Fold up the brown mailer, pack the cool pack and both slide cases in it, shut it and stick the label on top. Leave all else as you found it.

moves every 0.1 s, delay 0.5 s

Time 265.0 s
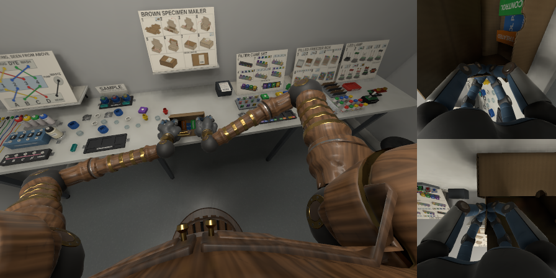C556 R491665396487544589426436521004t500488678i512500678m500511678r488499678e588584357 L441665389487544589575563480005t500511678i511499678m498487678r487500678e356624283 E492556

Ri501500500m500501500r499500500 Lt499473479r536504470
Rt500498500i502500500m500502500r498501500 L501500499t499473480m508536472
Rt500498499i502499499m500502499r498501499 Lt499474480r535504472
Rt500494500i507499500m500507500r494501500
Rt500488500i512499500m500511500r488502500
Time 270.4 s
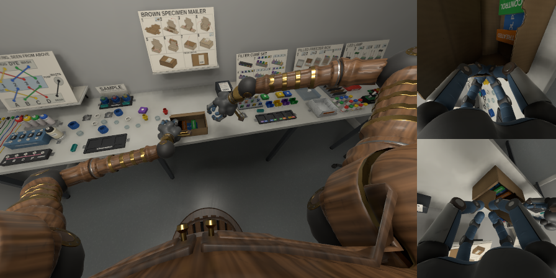C556 R505646397454584530411458481021t500479679i520500679m500520679r480500679e626548337 L441665389487544589575563480002t500509676i510499677m499488677r488499677e356624283 E492556

R460502513500483493500t500502499i496500498m500497498r504500498e450512526 Lt498472478
R455504513501483493500t500498501i502500502m500503502r497500502e443514526 Lt498472478
R454505512501483493500t500503498i496500498m500496498r504500498e440514523 Lt498472478r533507475
R459505510501483493500t500499501i503500502m500503502r497500502e443513518 Lt498472478
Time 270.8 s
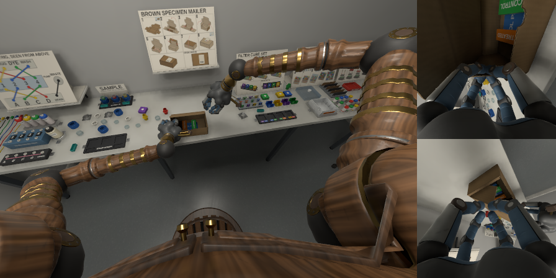C556 R499643402460591515413468463016t500481678i517500678m500517678r483500678e614544345 L441665389487544589575563480002t500509676i510500678m500488677r488499677e357624283 E492556

R466506508501484493500t500502499i498500499m500498499r502500499e446513514 Lt498472478
R477506505501486494500t500506497i491500495m500492495r509500495e458512509 Lt498472478
R487508500501488495500t500499501i501500501m500501501r499500501e471510505 Lt498472478i464496471
R497512493501493497500t500502499i496500498m500496498r503500498e488508502 Lt498472478r533508475
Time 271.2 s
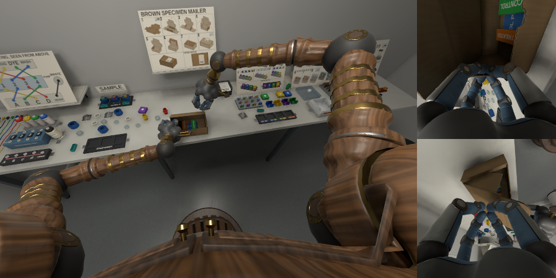C556 R483645408467594505423476441012t500483677i514500677m500514676r486500676e594549356 L441665389487544589575563480002t500509676i510500678m500488677r488499677e357624283 E492556

R502514488t500498501i501500501m500501501r498500501e498507501 Lt499478484i472497479m504528480r526504482
R503509490t500498501i502500501m500502501r498500501 Lt500492495i490499494m503510494r509502495
Rt500502500i497500499m500497499r503500499 Lt500501500i501500500m500499500r499500500
R501499499t500507497i491500495m500491495r509500495 Lt500501500i501500500
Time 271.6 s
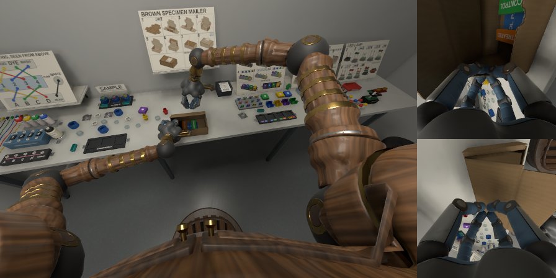C556 R468648411477597498438483424008t500485676i512500676m500513676r488500676e573553361 L442665389487544589575563480002t500509676i510500678m500488677r488499677e357624283 E492556

Rt500507496i490500494m500490494r510500494 Lt500501499i501500499m501499499r499501499
Rt500497502i506500503m500505503r494500503 Lt500501499i501500499m501499499r498501499
Lt500506500i507499500m501495500r494501500
Lt500511501i512499501m501490501r489502501
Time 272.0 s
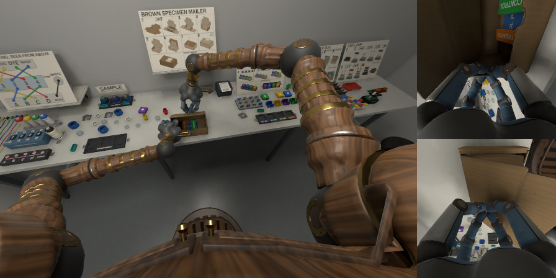C556 R467653408480598497442485420010t500484677i512500677m500514677r487500676e570555362 L441665389487544589575563480003t500510677i511500678m499487678r488498677e357624283 E492556

Lt500510502i511500501r490502502
Ri504501501 Li506500501m500495501r495501502
Ri504501501 L501498497t500501501
Ri505501502 L502495490
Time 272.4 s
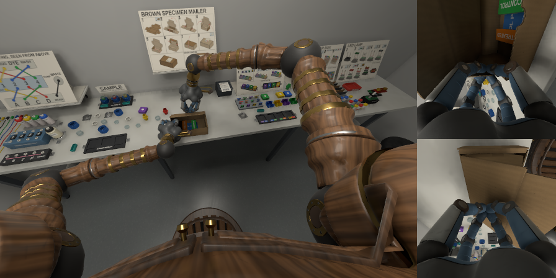C556 R467653408480598497442485420006t500486677i511499676m500512676r489499676e570555362 L441665389487544589575563480008t500513677i513500678m499485677r486498677e357624283 E492556

L503491482r501500500
Ri505501503 L504488477499500501500e496497498
Ri505501503 L503486476498501501500e495494499
Ri505501503 L495485481493501501500e490486500
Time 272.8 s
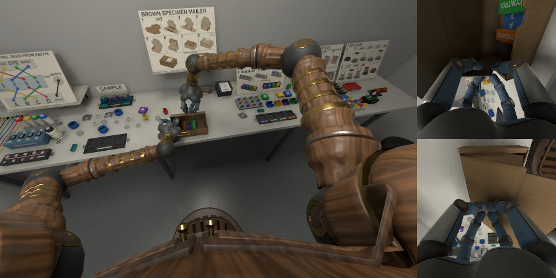C556 R467653408480598497442485420014t500483679i514499678m500517679r483499678e571555362 L441665389487544589575563480028t500523678i524500678m500476678r475500678e357624283 E492556

L486484487487502502500e484475501
Ri505501502 L475483490484503503500e478465498
R501501498i505500502 L469483491484503503500e475460494
R501506494 L481479493488505505500t500501500e482460503
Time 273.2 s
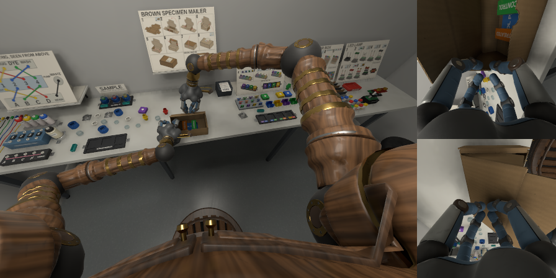C556 R467653408480598497442485420014t500483679i515500678m500517679r483499678e571555362 L442662382487544589575563479028t500523679i524500679m500476679r476500679e356624281 E492556

R502510490 L497474494491508508500e491461516
R503513488 L506473495493509509500e497462523
R504514489 L507472495493509509500
R503515490 L507472495493509510500
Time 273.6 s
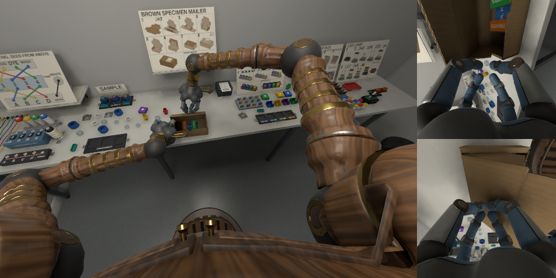C556 R467653408480598497442485420014t500483679i516501679m500517679r483499678e570555362 L436656376488558581572561467028t500523679i524500679m500476679r476500679e348614280 E492556

R502514491 L506474495494509509500
R502509494i505501503 L504484496496506505500
hold
Ri505501503
